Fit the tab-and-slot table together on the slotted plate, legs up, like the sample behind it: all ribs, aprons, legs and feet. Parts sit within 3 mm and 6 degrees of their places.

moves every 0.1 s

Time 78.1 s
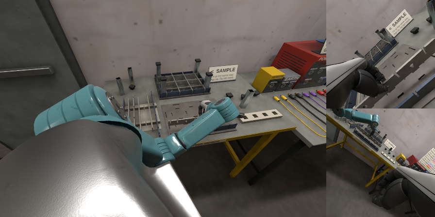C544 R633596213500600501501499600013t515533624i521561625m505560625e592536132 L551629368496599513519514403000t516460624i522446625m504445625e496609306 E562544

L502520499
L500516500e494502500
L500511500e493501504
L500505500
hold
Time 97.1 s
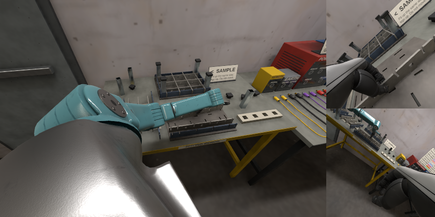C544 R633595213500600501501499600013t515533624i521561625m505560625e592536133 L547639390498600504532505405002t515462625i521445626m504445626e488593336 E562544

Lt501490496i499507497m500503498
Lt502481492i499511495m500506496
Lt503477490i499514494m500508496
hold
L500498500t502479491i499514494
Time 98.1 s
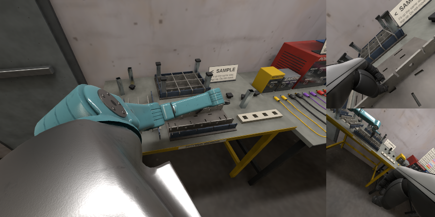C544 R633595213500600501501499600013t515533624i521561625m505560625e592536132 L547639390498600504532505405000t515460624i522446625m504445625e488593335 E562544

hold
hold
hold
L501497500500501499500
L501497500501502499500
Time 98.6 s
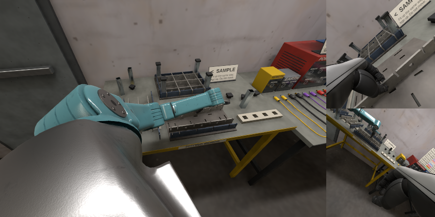C544 R633595213500600501501499600013t515533624i521561625m505560625e592536132 L547638390498600504531505405000t515460624i522446625m504445625e488593336 E562544

L500498499501503500500
L500498499501504500500
L500498499501504500500
L500498499501504500500
L500498499500504499500
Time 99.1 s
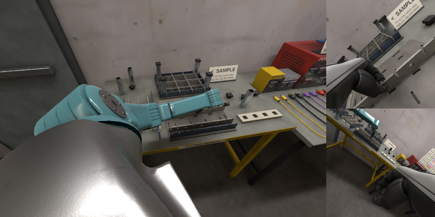C544 R633595213500600501501499600013t515533624i521561625m505560625e592536132 L547638390499600506525506403000t515460624i522446625m504445625e486593336 E562544

L500497499500504499500
hold
L501498499501502500500
L501497500501502500500
L500497500
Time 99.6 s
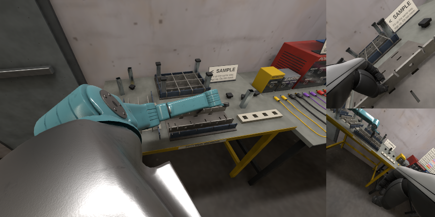C544 R633595213500600501501499600013t515533624i521561625m505560625e592536132 L548638390500600507521507402000t515460624i522446625m504445625e484593336 E562544

hold
hold
hold
hold
L500499499
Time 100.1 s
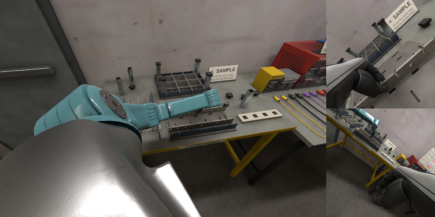C544 R633595213500600501501499600013t515533624i521561625m505560625e592536132 L548638390500600507521507402000t515460624i522446625m504445625e484593336 E562544

L500501499499500501500
L500503499
L500504500
L500504500500499500500
hold
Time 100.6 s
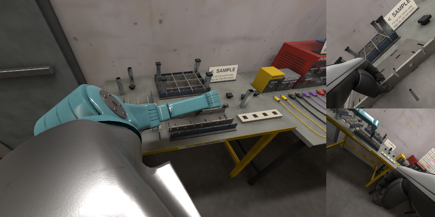C544 R633595213500600501501499600013t515533624i521561625m505560625e592536132 L548640389499600506521506402000t515460624i522446625m504445625e485594336 E562544

L500499499
hold
hold
hold
L500498500501500500500
L500499500
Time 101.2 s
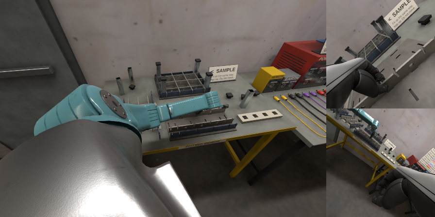C544 R633595213500600501501499600013t515533624i521561625m505560625e592536132 L548640389499600507521507403000t515460624i522446625m504445625e485594335 E562544

L500500499503500501500
L500501499504500501500
hold
L500501499502500500500t502484494i498511495m501506497
Lt500495498i499504498m500502499
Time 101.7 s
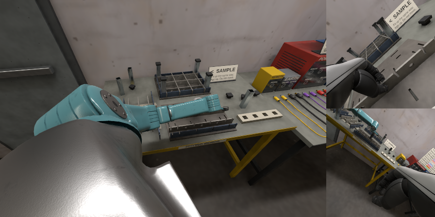C544 R633595213500600501501499600013t515533624i521561625m505560625e592536133 L548641389498599511521512403000t515460624i521446625m504445625e485595335 E562544

Lt500501500i500499500m500499500
Lt500501500i501499500m500499500
Lt500501500i501498500m500498500
Lt500502500i500498500m500498500
Lt500505500i500495500m500495500
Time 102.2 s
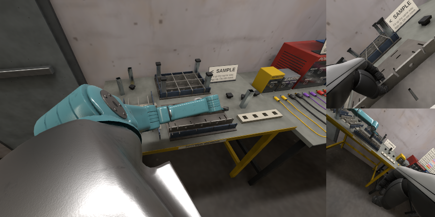C544 R633595213500600501501499600013t515533624i521561625m505560625e592536133 L548641389498599511521512403006t515463624i522443625m504442626e485595335 E562544

Li499496500m500496500
hold
hold
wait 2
L500499501
L500493501
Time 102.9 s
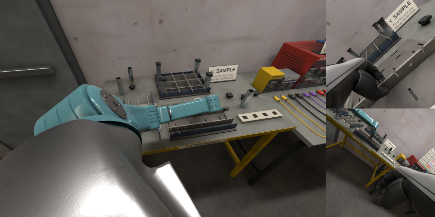C544 R633595213500600501501499600013t515533624i521561625m505560625e592536133 L548641389498599511521512403013t515467624i521439625m504439626e485595335 E562544

L498487500500501500500i500501500m500501500e495495506
L489481499500504500500
L476480498500508500500
L459486498500513500500
L447494497500517500500t500499500
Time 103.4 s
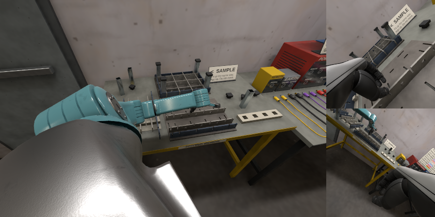C544 R633596213500600501501499600013t515533624i521561625m505560625e592536133 L535633389500599512507512401012t515467624i521440625m504440626e470592339 E562544

L442498497500519500500e419467510
L443498496500519500500e424448512
L453497496500516500500e441442511
L464498496499513500500e460450506
L470500497499511500500e467468495
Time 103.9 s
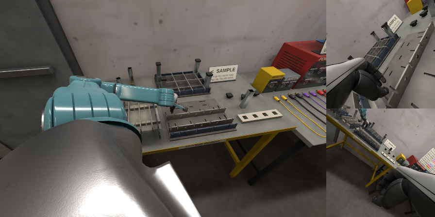C544 R633595213500600501501499600013t515533624i521561625m505560625e592536133 L511632386504599512478513403011t515466624i521440625m504440626e436569343 E562544

L466500497499512500500e463488479
L456500496499515500500e454503460
L447499497500517501500e451507448
L442497498501518501500e456500447
L443497498501518500500e464487456
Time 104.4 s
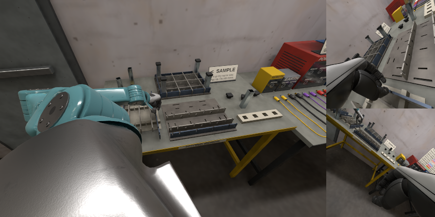C544 R633595213500600501501499600013t515533624i521561625m505560625e592536133 L487631384507599510451512413011t515466624i521440625m504440626e414567323 E562544

L449498498501517500500e473479468
L455498499501515500500e482487473
L459499499501514500500e487499472
L459499498500514500500e491505474
L459499497500514500500e494507477
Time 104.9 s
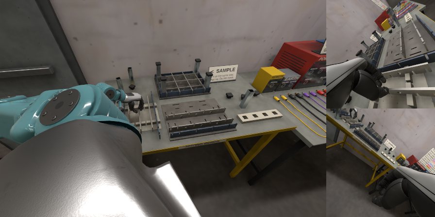C544 R633595213500600501501499600013t515533624i521561625m505560625e592536133 L464630383509599508430512429011t515466624i521440625m504440626e405562307 E562544

L455498498500515500500e499519476
L449498497501518500500e506531478
L445498496501520500500e511534487
L444498496500521500500e514528501
L443499496500521501500e513517515
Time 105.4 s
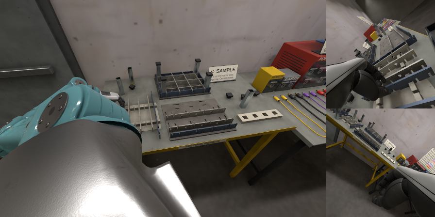C544 R632595213500600501501499600013t515533624i521561625m505560625e592536133 L436629380513599506412514455011t515466624i521440625m504440626e408575299 E562544

L444499496500521501500e508500525
L448502497499519501500
L455505498499516501500
L470509499500511501500
L485513500
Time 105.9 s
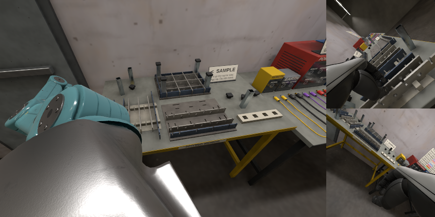C544 R633595213500600501501499600013t515533624i521561625m505560625e592536132 L415631378515599503403516480011t515466624i521440625m504440626e412573313 E562544

L495512500499502502500
hold
hold
hold
L500504500500500501500
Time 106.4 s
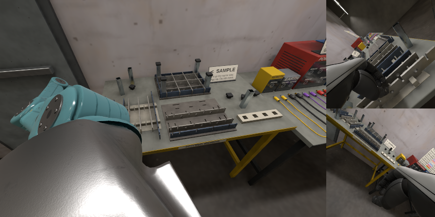C544 R633595213500600501501499600013t515533624i521561625m505560625e592536133 L414634378514599502403514481011t515466624i521440625m504440626e413573316 E562544

L500509500
L500514500
L500514500
L500510500
L499505500
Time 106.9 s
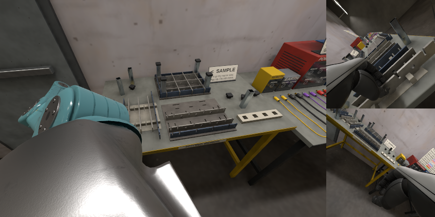C544 R633596213500600501501499600013t515533624i521561625m505560625e592536133 L414639379514599503403514481011t515466624i521440625m504440625e415575318 E562544

Lm500499500
Lt500498500i500503500m500502500
Lt500495500i500505500m500504500
Li500505500
Lt500495500i500506500m500504501
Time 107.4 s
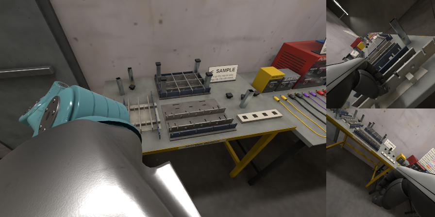C544 R633596213500600501501499600013t515533624i521561625m505560625e592536133 L414639379514599503403514482004t515463624i521444626m504443625e415575319 E562544

Lt500501500i500506500m500504500
Lt500501500i500501500m500505500
Lt500494498i499505498m500501499
Lt501485495i499510496m500502498
Lt502477491i499513494m500504497
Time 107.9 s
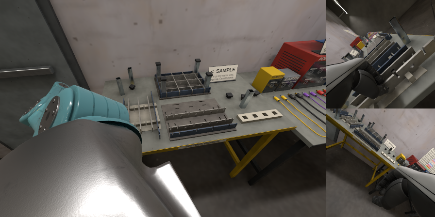C544 R633595213500600501501499600013t515533624i521561625m505560625e592536133 L414640378513599503403513481000t515463625i521449626m504447624e416575318 E562544

L500500500t503475490i499514494m500505498
Li498513493
hold
Lt501488496i498507497m500502499
Lt500501500i501502500m500501499
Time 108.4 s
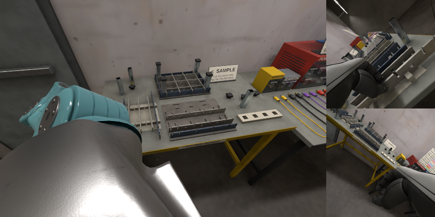C544 R633595213500600501501499600013t515533624i521561625m505560625e592536133 L414640378513599503403513481000t515462624i521447626m503446625e416575318 E562544

Lt500502500i501503500m500500499
Lt500503500i501500500m500499499
Lt500502500i501499501m500498500
Lt500502500i500497501m500497501
Lt501504500i500492500m500493501
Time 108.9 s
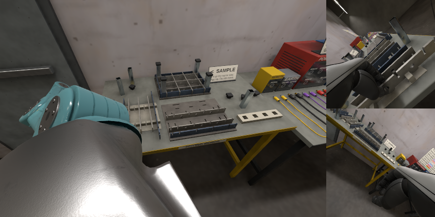C544 R633595213500600501501499600013t515533624i521561625m505560625e592536133 L414640378513599502403513481006t515466625i523445627m503445624e416575318 E562544

Lt501502500i499489500m500491501
Lt500499500i499494499m501491501
Li499499499m501491502
L501500500m501491503
L500501500i500502499m501491503
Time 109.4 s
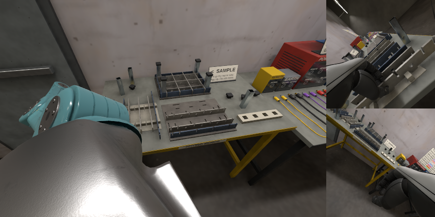C544 R633595213500600501501499600013t515533624i521561625m505560625e592536133 L413640378513599503403513481011t515466625i521439626m505441624e416575318 E562544

L499501500m500490504
Lm500491503
hold
hold
Lt500494500i500504500m500502501
Lm500504500
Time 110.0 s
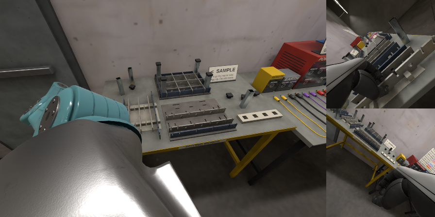C544 R633595213500600501501499600013t515533624i521561625m505560625e592536133 L413640378513599503403514481010t515465625i522441625m505439625e416574319 E562544

Lt500494500i500504500m500505500
Lt500494500i499505500m500505500
Lt500500499i499500500m500505500
Lt500494498i499503499m500501499
Lt501485495i500508497m500503498
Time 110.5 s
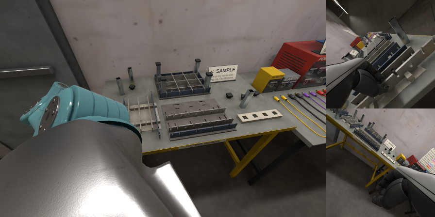C544 R633595213500600501501499600013t515533624i521561625m505560625e592536133 L413640378513599503403513481002t515461625i521444626m505444626e416574319 E562544

Lt502477491i499513494m500505496
Lt503477490i499515493m500507496
Lm500508496
hold
Li499515494
hold
L500499500
L500495500
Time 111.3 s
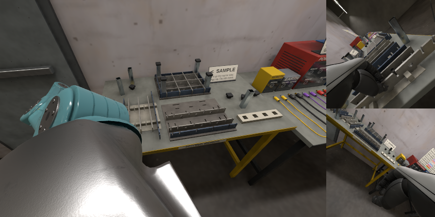C544 R633595213500600501501499600013t515533624i521561625m505560625e592536133 L413640378513599502403513481000t515458624i521444625m504444625e416574319 E562544

L500490500
L501480500
L501471500
L500460500
L500453500
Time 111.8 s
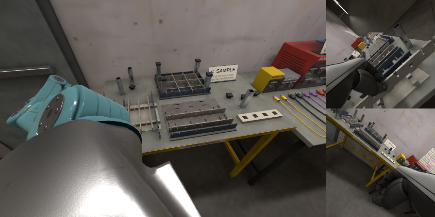C544 R633595213500600501501499600013t515533624i521561625m505560625e592536132 L413629378513599503403513481000t515458624i521444625m504444625e412571314 E562544

L500450499e490488489
L500451499e492488492
L500451500e494488498
L501452501e497489500
L503453501500499500500
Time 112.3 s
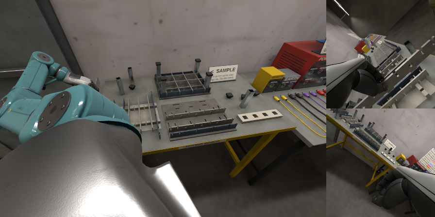C544 R633595213500600501501499600013t515533624i521561625m505560625e592536132 L413604378513599503403513481000t515458624i521444625m504444625e407565311 E562544

L509458502500498500500
L525477505500492500500e501509494
L542497509500485500500t502479491e506527489
L552509512500481499500
L556510512500480499500
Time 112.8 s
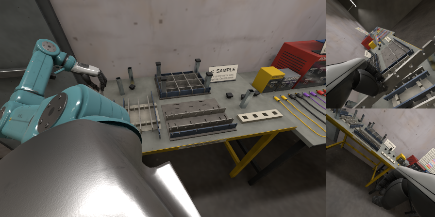C544 R633595213500600501501499600013t515533624i521561625m505560625e592536132 L428595382511599505408512463000t515458624i521444625m504444625e408571308 E562544

L556511512500480499500
L556511512501481499500
L556511513501481499500
L557511512501481499500
L557510512501481499500
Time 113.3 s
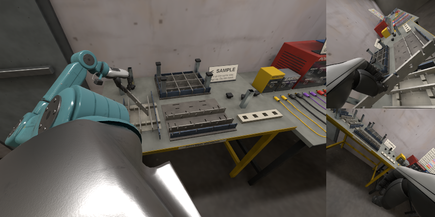C544 R633595213500600501501499600013t515533624i521561625m505560625e592536132 L457602389509599508426512434000t515459624i521444625m504444625e413579307 E562544

L557510512501481499500
L556510513500481500500
L556511513500481500500
L557511513501481500500
L557511513501481500500
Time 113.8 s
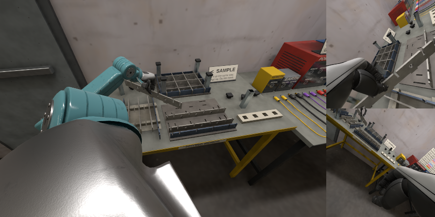C544 R633595213500600501501499600013t515533624i521561625m505560625e592536132 L486609396506599511452512413000t515459624i521444625m504444625e423583320 E562544

L556510513501481500500
L556510514501480500500e546505536
L555510514501480500500
L555510514501481500500
L555510514501481500500
